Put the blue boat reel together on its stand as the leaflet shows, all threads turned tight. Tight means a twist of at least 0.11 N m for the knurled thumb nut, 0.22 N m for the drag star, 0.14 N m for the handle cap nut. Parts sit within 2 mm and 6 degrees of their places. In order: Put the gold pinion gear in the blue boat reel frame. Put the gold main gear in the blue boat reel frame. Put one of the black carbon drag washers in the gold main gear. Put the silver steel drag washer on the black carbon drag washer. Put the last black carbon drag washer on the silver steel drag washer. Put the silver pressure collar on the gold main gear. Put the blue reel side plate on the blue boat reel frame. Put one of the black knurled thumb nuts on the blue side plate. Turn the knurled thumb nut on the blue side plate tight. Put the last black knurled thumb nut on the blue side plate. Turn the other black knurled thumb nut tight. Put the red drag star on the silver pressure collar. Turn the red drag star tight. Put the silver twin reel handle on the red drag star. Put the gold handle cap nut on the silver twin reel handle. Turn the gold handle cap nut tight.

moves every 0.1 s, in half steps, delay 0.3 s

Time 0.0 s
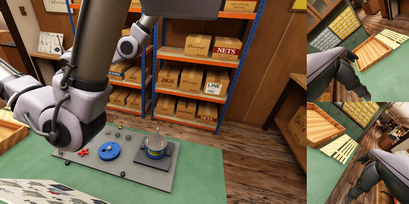C533 R378608448500600500404500529096t515488623i526605624m505606625r484606622l460602603e477542418 L368565328500600500596500471096t515512623i526395624m505394625r484394622l460398603e463551308

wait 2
Rr501490501l500498501
Rr504458494l505476507
Rr505436467l511447495
Rr504447447l512439468
Rr501475456l508459453
Rr500495477l502487464
Rr500499493l499501484
Rr500500494l500501494
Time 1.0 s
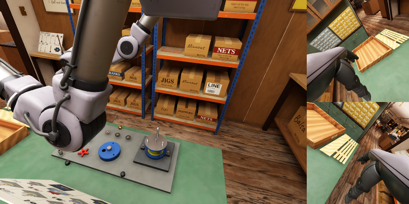C533 R378608448500600500404500529096t515488623i526605624m505606625r489544593l471550599e477542418 L368565328500600500596500471096t515512623i526395624m505394625r484394622l460398603e463551308

R510490505494512496500t500503501i500497501m500496500r500501496l500500496
R525472511484532491500t500507501i499493501m500493500
R551466523479544487500t500510501i499490501m500490500
R578470532477550485500t500511501i499489500m500489500
R596478539479552485500t500511500i499490500m500489500
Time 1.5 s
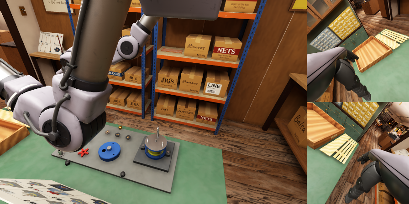C533 R379607448501600498405502533096t515488623i526605625m505606625r489540567l473537561e477542418 L368565328500600500596500471096t515512623i526395624m505394625r484394622l460398603e463551308

R600484538483548487500t500511500i499490500m500489500
R604488540487546487500t500511500i499490500m500489500
R606494540487544487500t500511500i499490500m500489500
R602496538489540487500t500511500i499490500m500488500
R602496538493540490500t500510500i499489500m500488500
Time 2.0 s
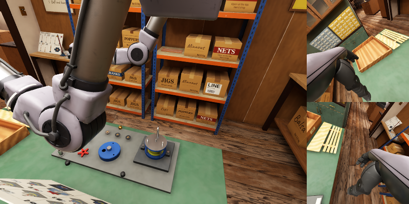C533 R400599456507597477430521568070t515504625i524589626m505589625r489540566l473537560e489548419 L368565328500600500596500471096t515512623i526395624m505394625r484394622l460398603e463551308

R604500538495540490500t500509500i499489500m500488500
R604502538495538490500t500509500i499494500m500495500
R604502538495536490500t500505500i499494500m500495500
R606502538497536490500t500504500
R604504536499534490500t500501500m500498500
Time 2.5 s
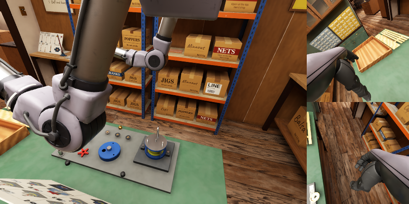C533 R428598466504594466463533587037t515520625i523572626m505571625r489540566l473537560e508555424 L368565328500600500596500471096t515512623i526395624m505394625r484394622l460398603e463551308

R604506536499534490500t500507499i500496499m500496499r500500499l500501499
R602506536500534492500t500502500i500500499m500499500r500501500l500501500
R602508538502534492500r500501500
R604510536502534492500i500502500r500500501
R600510536502532492500m500501500
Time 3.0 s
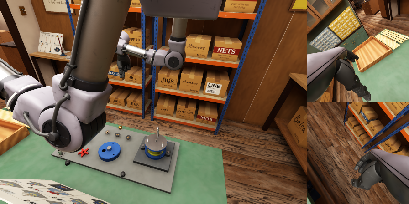C533 R453599475500593463494537593026t515525625i522566626m505567625r489540566l473537560e531556435 L368565328500600500596500471096t515512623i526395624m505394625r484394622l460398603e463551308

R600510536502532492500l500499500
R600512536504532492500
R602514534507532490500
R598516534506530492500
R600518534508530492500
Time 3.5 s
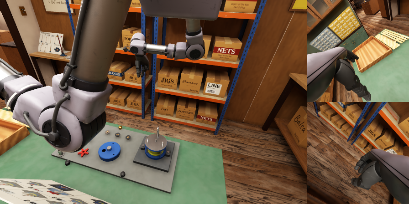C533 R484602486495594466529534590024t515527625i522567625m505566625r489540567l473538560e557546451 L368565328500600500596500471096t515512623i526395624m505394625r484394622l460398603e463551308

R602520536511532491500
R600522534511532491500
R596524531510532493500
R596530531513532491500
R592536531515530491500
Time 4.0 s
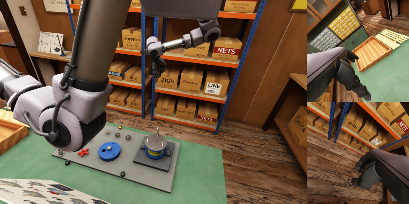C533 R512607496493597476557524579024t515527625i522567625m505566625r489540567l473537560e575526466 L368566328500600500596500471096t515512623i526395624m505394625r484394622l460398603e463551308

R585544527517530491500
R575550524519532489500
R551550515517528491500
R526544505512520493500
R510530501508510496500
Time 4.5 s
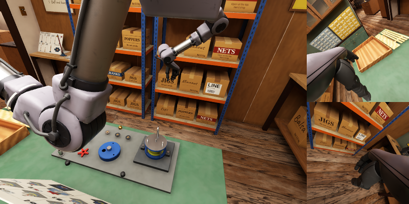C533 R537616506496599490579510560024t515527625i522567625m505566625r489540567l473537560e581519468 L368565329500600500596500471096t515512623i526395624m505394625r484394622l460398603e463551308

R502512500504504498500
R500502500
hold
hold
hold
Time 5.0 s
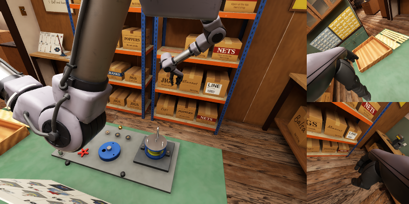C533 R545625508500600500588500547024t515527625i522567625m505566625r489540567l473537560e578528459 L368565328500600500596500471096t515512623i526395624m505394625r484394622l460398603e463551308

hold
B499499502
B498498506
B496496510
B494494515
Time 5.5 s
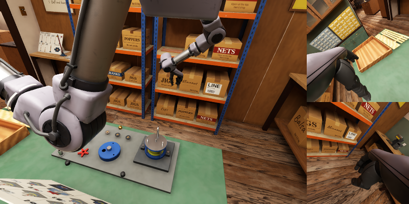C533 R545625508500600500588500547024t515527625i522567625m505566625r489540567l473537560e578529459 L368565328500600500596500471096t515512623i526395624m505394625r484394622l460398603e463551308

B493492519
B492491522
B490489526
B489488530
B488486534
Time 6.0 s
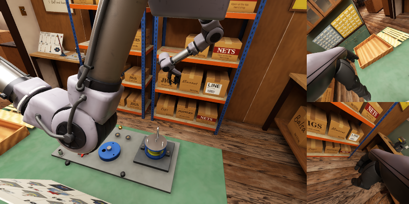C533 R541625511500600500586500552024t515527625i522567625m505566625r489540567l473537560e577529463 L374565323500600500597500476096t515512623i526395624m505394625r484394622l460398603e469551308

B486484538
B484483542
B483482545
R500500500 B482480548
B481478551
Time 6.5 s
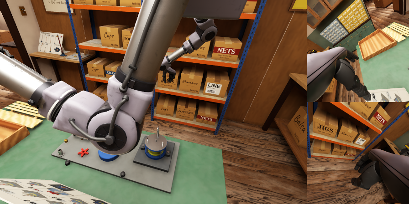C533 R531625519500600500578500562024t515527625i522567625m505566625r489540567l473537560e573529475 L389565310500600500599500489096t515512623i526395624m505394625r484394622l460398603e484551307

B481477554
B480476558
B478474562
B476473565
B475472568
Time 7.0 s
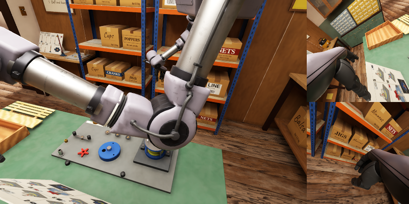C533 R514625527500600500565500576024t515527625i522567625m505566625r489540567l473537560e564529492 L415565295500600500600500508096t515512623i526395624m505394625r484394622l460398603e509551310

B475471569
B475470571
B474468574
B474468575
B473467577
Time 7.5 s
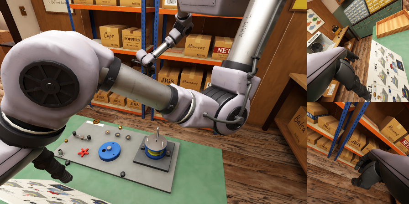C533 R491625533500600500543500590024t515527625i522567625m505566625r489540567l473537560e548529511 L454565283500600500594500533096t515512623i526395624m505394625r484394622l460398603e539551321

B472466580
B471466581
B471465582
B471465583
B471464584
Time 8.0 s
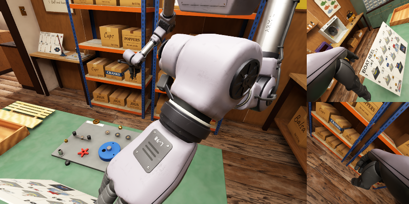C533 R465625533500600500518500598024t515527625i522567625m505566625r489540567l473537560e523529528 L495565282500600500582500557096t515512623i526395624m505394625r484394622l460398603e570551344

B470464585
B470464585
B470463586
B469462588
B469462588
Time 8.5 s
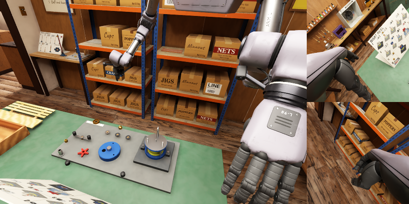C533 R433625522500600500483500599024t515527625i522567625m505566625r489540567l473537560e493529537 L548566297500600500558500582096t515512623i526395624m505394625r484394622l460398603e595551377

B470463586
B470463587
B470464586
B470463586
B470464584
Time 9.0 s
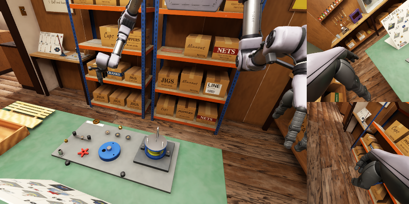C533 R410625504500600500454500589024t515527625i522567625m505566625r489540567l473537560e459529536 L586565323500600500531500595096t515512623i526395624m505394625r484394622l460398603e608551418

B471465583
B472466581
B471465581
B472467578
B473468577
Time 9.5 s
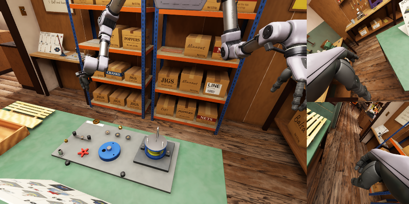C533 R392625478500600500428500570024t515527625i522567625m505566625r489540567l473537560e429529524 L617566364500600500499500600096t515512623i526395624m505394625r484394622l460398603e607551460

B474468575
B474468574
B474470571
B475472568
B476472567
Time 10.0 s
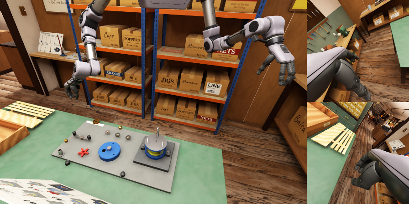C533 R384625450500600500411500545024t515527625i522567625m505566625r489540567l473537560e405529505 L633565408500600500469500595096t515512623i526395624m505394625r484394622l460398603e595551497

B478474563
B479475559
B479476558
B480477555
B481479551
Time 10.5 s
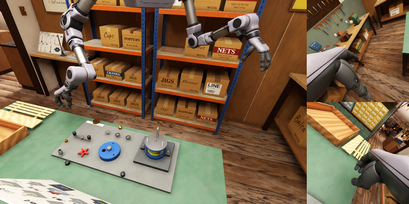C533 R384625423500600500402500519024t515527625i522567625m505566625r489540567l473537560e390529484 L635565451500600500444500583096t515512623i526395624m505394625r484394622l460398603e575551525

B483481546
B484482544
B485483541
B486485536
B488486533
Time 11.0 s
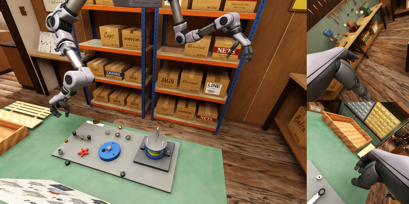C533 R388625406500600500400500501024t515527625i522567625m505566625r489540567l473537560e383529465 L630565479500600500430500571096t515512623i526395624m505394625r484394622l460398603e556551542

B489488530
B491490526
B492492521
B493493517
B495494513
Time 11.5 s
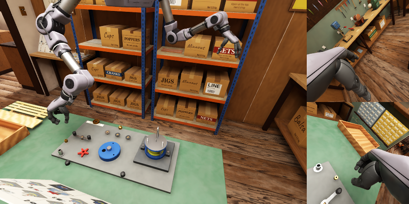C533 R393625393500600500401500486024t515527625i522567625m505566625r489540567l473537560e380529451 L622565500500600500420500560096t515512623i526395624m505394625r484394622l460398603e541551552

B497496509
B498498505
hold
hold
hold
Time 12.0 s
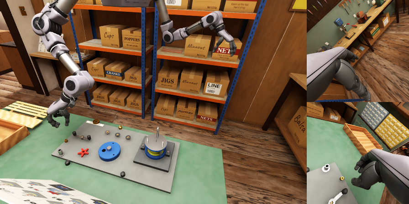C533 R396625388500600500402500481024t515527625i522567625m505566625r489540567l473537560e379529445 L618565508500600500417500556096t515512623i526395624m505394625r484394622l460398603e534551555

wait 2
R500502500 L500498500
R500508500e500508500 Le504508498
R500518500e500518500 Le508516498
R500526500e498526500 Le512522497
R500530500e500532500 Le514526497
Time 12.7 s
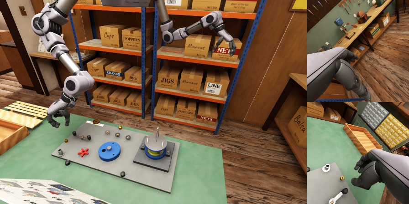C533 R396625389500600500402500481024t515527625i522567625m505566625r489540567l473537560e379529445 L618565508500600500417500556096t515512623i526395624m505394625r484394622l460398603e533551555

R500532500e498532500 Le516528495
R500532500e498532500 Le516526495
R500526500e500526500 L500500500e512522495
R500516500e500518500 L500500500e508514496
R500508500
